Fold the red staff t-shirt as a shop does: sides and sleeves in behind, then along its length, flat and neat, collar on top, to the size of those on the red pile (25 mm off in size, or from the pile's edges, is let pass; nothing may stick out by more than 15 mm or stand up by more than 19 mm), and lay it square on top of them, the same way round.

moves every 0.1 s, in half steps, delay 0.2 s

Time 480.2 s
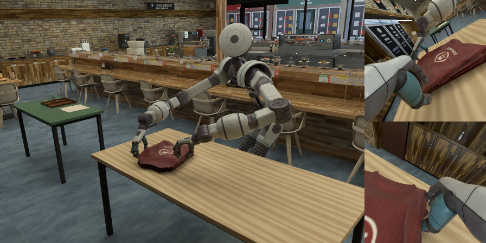C517 R421711743514598489438500421052t521522653i530594654m506594655e491645864 L493696695478597514583526450030t521467653i530417654m506417655e632619665

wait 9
L500500500500496500500t500501500i500499500m500499500
L502502499499492498500t500505500i500495500m500495500
Rt501499501 L504502499501488497500t500508500i500492500m500492500
L506502501501484497500t500510500i500490500m500490500
L506504501501478497500t500511500i500489500m500489500
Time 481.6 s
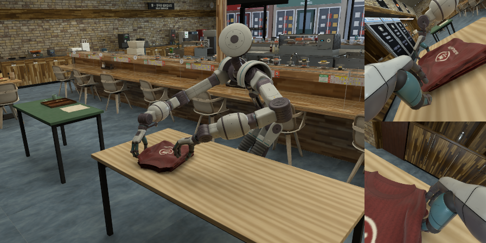C517 R421711743514598489438500421052t521522653i530594654m506594655e491645864 L493697695479597512586525455040t521472653i530412654m506412655e633618665

L506502501501474494500t500510500i500490500m500490500
L507504500503470493500
Rt500500499 L507506503503468493500
L505508504502466492500
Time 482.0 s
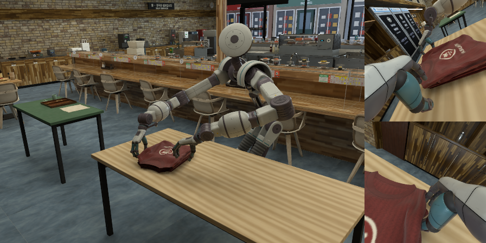C517 R421711743514598489438500421053t522521654i530594654m506594655e491645864 L494697695480598510593522472064t521484653i530400655m506400655e635614665

R500500500 L504506502500464493500
L504506502501464494500
L504508502503464493500
L503508501502464492500
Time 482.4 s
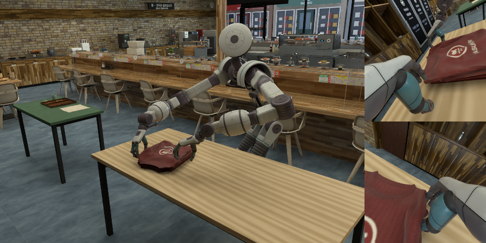C517 R421711743514598489438500421052t522522653i530594654m506594655e491645864 L495699696483598506599517500065t521485653i530399654m506399655e636614665

L501508502500464493500
L501510502500464493500
L499510503501464494500
L498508501502464496500
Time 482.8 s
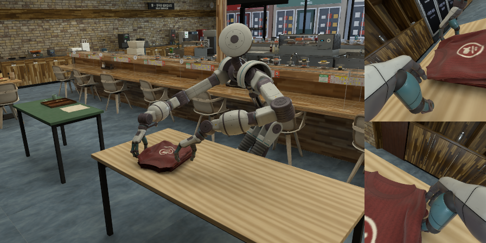C517 R421711743514598489438500421052t522522653i530594654m506594655e491645864 L496701696487599504596512524065t521485653i530399654m506399655e635619666

L499510503505464497500
L499510503506464498500
L499510506506464498500
L497510507504464499500
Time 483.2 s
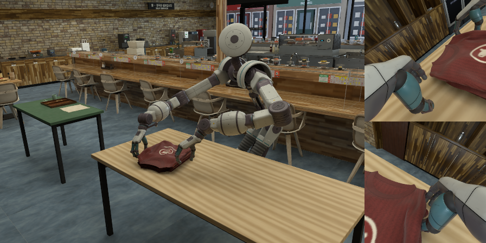C517 R421711743514598489438500421052t522522653i530594654m506594655e491645864 L496703696487599505587509549065t521485653i530399654m506399655e633626667

L495510508504466499500
L495512508506466498500
L495514510506464498500
L493516512506464498500
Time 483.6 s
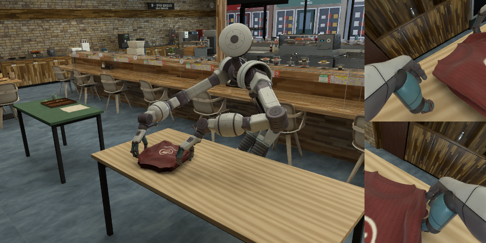C517 R421711743514598489438500421052t522522653i530594654m506594655e491645864 L495705697486599506569505573065t521485653i530399654m506399655e629634669

L493518514504466499500
L492520513503468498500
L492520513503472498500
L490520511503480498500
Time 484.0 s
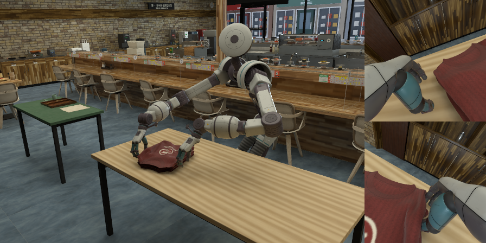C517 R421711743514598489438500421052t522522653i530594654m506594655e491645864 L493709700485599507548501588065t521485653i530399654m506399655e623645674

L490520511502488499500
L488522510500494500500
L487520509
L492514505
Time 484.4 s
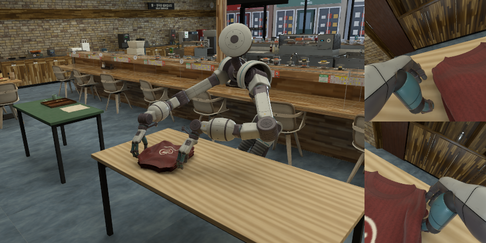C517 R421711743514598489438500421052t522522653i530594654m506594655e491645864 L491713702484599507541500591065t521485653i530399654m506399655e618651678

L497504502
hold
hold
L498500501
L495500503
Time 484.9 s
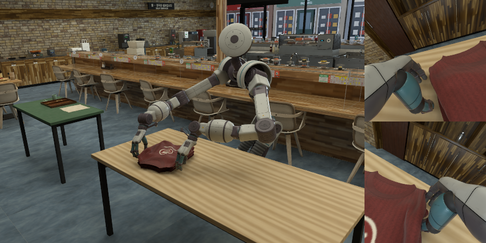C517 R421711743514598489438500421052t522522653i530594654m506594655e491645864 L490714703484599507541500591065t521485653i530399654m506399655e617653679

L493500504
L492498505
L490498507
L489498505
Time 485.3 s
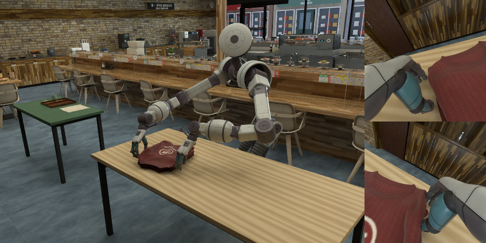C517 R421711743514598489438500421052t522522653i530594654m506594655e491645864 L489714704484599507541500591065t521485653i530399654m506399655e616654679

L489498505
L490498507
L492496505
L492492505
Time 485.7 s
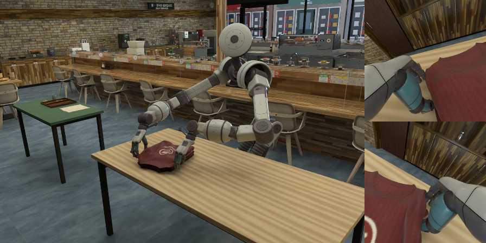C517 R421711743514598489438500421052t522522653i530594654m506594655e491645864 L487713705484599507541500591065t521485653i530399654m506399655e614656680

L489490505
L490492507
L492494505
L493496504
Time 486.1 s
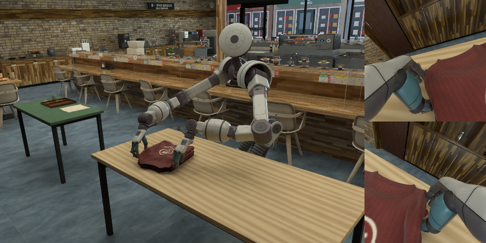C517 R421711743514598489438500421052t522522653i530594654m506594655e491645864 L485712706484599507541500591065t521485653i530399654m506399655e612656681

L493498504
L495498503
L497500502t502501501
hold
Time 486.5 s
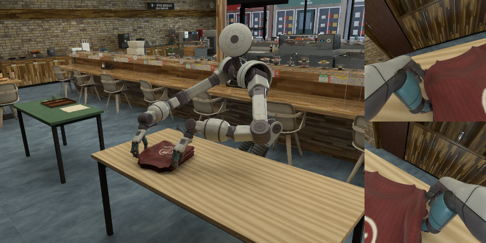C517 R421711743514598489438500421052t522522653i530594654m506594655e491645864 L484711707484599507541500591066t520485653i530399654m506399655e610657682

hold
Lt503501500
L498502501
hold
Lt503501500
hold
R498500501 L500502500
R497500502 L503502498
R492502505 L507502496t502501500
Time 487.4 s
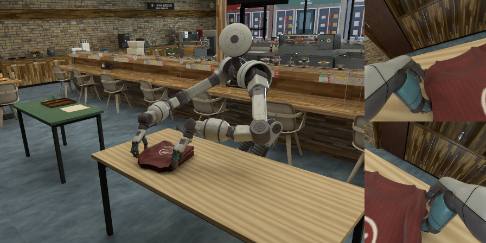C517 R421711743514598489438500421052t522522653i530594654m506594655e491645864 L483711707484599507541500591066t521485653i530399654m506399655e610657682

R488502508 L510502493
R487502509 L513500491t499500500
R484500508 L517500489
R482500509 L517500489t498499500
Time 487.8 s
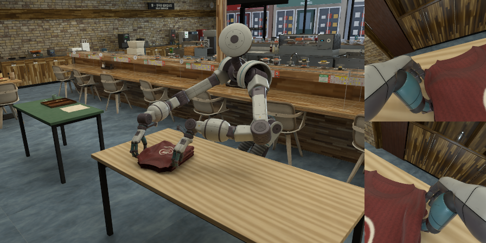C517 R419711744514598489438500421052t522522653i530594654m506594655e491645864 L485711706484599507541500591067t523486653i530399654m506399655e612656681

R483500511 L518500491
R483500511 L518498491
R482498512 L517496489
R482496509 L517496489
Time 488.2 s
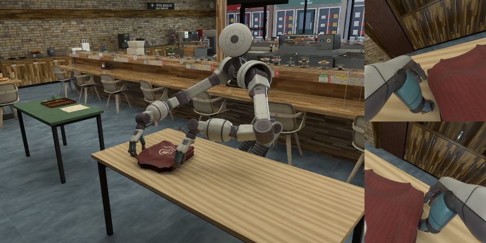C517 R415711746514598489438500421052t522522653i530594654m506594655e491644864 L489711704484599507541500591066t521485653i530399654m506399655e616654679

R482494509 L517496489e514480488
R482494509 L517494489
R485494510 L515494490
R490496507 L513496494
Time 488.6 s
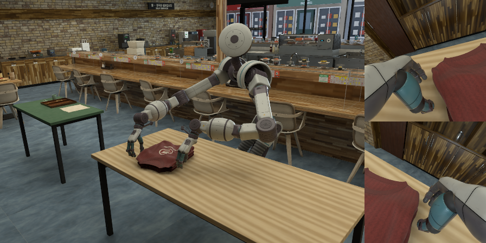C517 R411710748514598489438500421052t522522653i530594654m506594655e490643863 L492710701484599507541500591066t521485653i530399654m506399655e619650677

R492496505 L508496495
R493498504 L505496497
R497500502
hold
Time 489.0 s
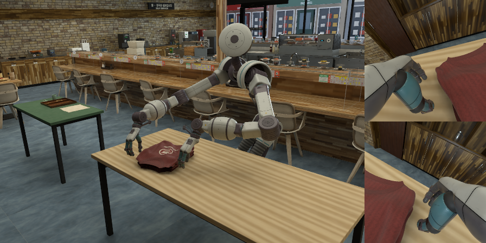C517 R409709750514598489438500421052t522522653i530594654m506594655e490642863 L495709700484599507541500591066t521485653i530399654m506399655e622648676

hold
R502502506500496500500 L504502502500502500500
R500502512500494500500 L508504505500506500500
R502504518500490500500 L510504508500510500500
R505504518500488500500 L511504510500514500500
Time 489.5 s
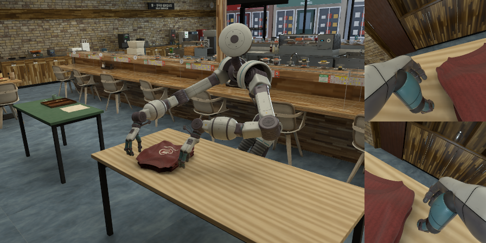C517 R409709751514599490440500420052t522522653i530594654m506594655e490642863 L495710701484599507543500590066t521485653i530399654m506399655e622647675

R508508519500486500500 L509506513500514500500
R510508515500486500500 L504508514502514499500
R512510511500486500500 L498508516502514499500
R515508509499486498500 L496508517500514500500
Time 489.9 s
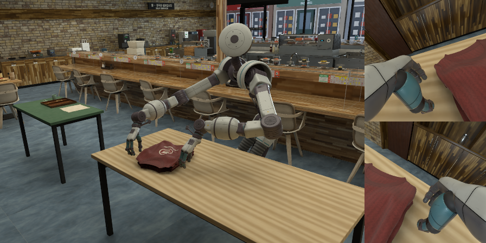C517 R410710755514599491447500415052t522522653i530594654m506594655e490644866 L497711703485599508551500586066t521485653i530399654m506399655e625645674

R518510505499486498500 L493508519501512502500
R518510502500488500500 L490508518501510502500
R519510497 L485506514500506500500
R518508491e498500504 L483504511
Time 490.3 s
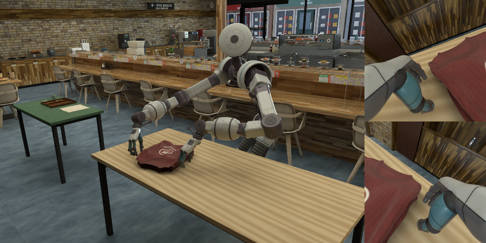C517 R414713756515599492457499410052t522522653i530594654m506594655e491646867 L496712707486599510559500581066t521485653i530399654m506399655e625646675

R511504491e497498502 L487502506
R507498496 L492502503
R508498497 L495500503
R508498495 L493496504
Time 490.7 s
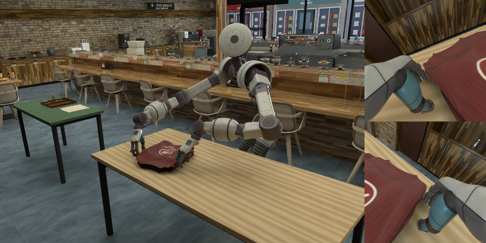C517 R417714755515599492458500409052t522522653i530594654m506594655e491646868 L493713708487599510560500580066t521485653i530399654m506399655e622649676

R510498493 L493496504
R512498492 L492498505
R510494493 L492498505
R511494495 L492498505
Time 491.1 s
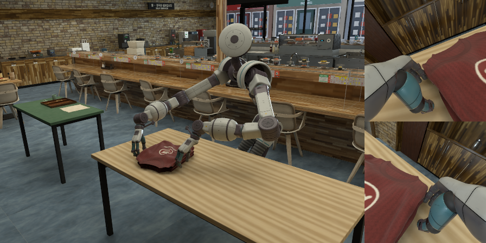C517 R419713753515599492457500410052t522522653i530594654m506594655e491646869 L492713710486599510560500580066t521485653i530399654m506399655e621650676

R511492495 L492496505
R510494493 L492494505
R510494493 L491496504e490498499
R512496492 L491498504
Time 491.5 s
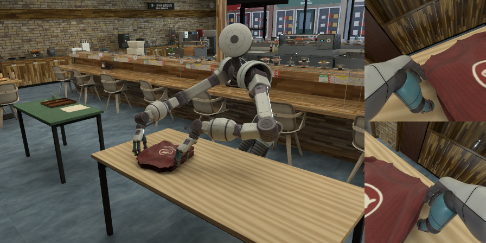C517 R421712752515599492457500410052t522522653i529594654m506594655e491646870 L490712711486599510560500580066t521485653i530399654m506399655e619651677

R512500492 L492498505
R510500493 L493498507
R508500495 L493500504
L495502503
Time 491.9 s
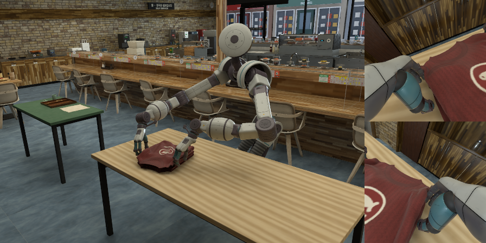C517 R424711751515599492457500410052t522522653i530594654m506594655e491647870 L488711712486599510560500580066t521485653i529399654m506399655e617651678

R502500499 L498502501
R502500499
hold
hold
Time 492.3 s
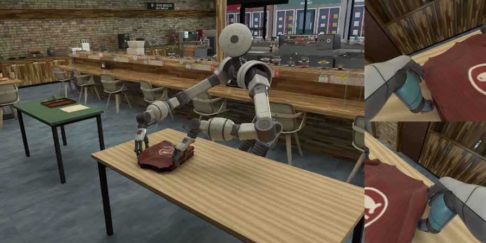C517 R424711750515599492457500410052t522522653i530594654m506594655e491647870 L487711712486599510560500580066t521485653i530399654m506399655e616652678

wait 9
Li500500501
hold
R497500502 L502502499
R492500503 L507502496i500499500
R487502506 L512502492
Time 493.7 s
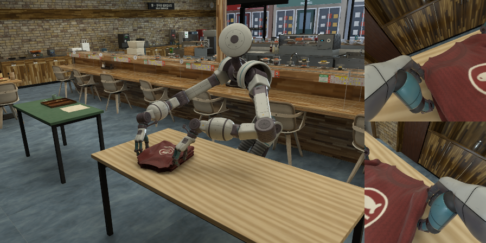C517 R424711751515599492457500410052t522521653i530594654m506594655e491647870 L488711712486599510560500580066t521485653i530399655m506399655e617652678

R485502510 L515502490
R480502513 L518500488i500500499
R477500515 L523500487
R478498514 L523498487
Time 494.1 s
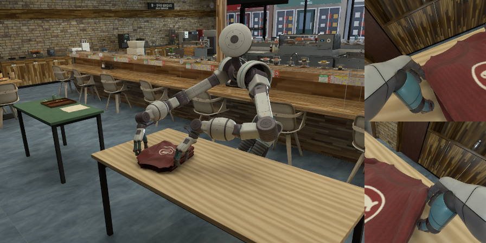C517 R420711753515599492458500409052t522521653i530594654m506594655e491646870 L491711710486599510560500580066t521485653i530399655m506399655e620650676

R478498514 L523498487
R478496514 L523494487
R477494515 L523492487
R477490515 L524490489
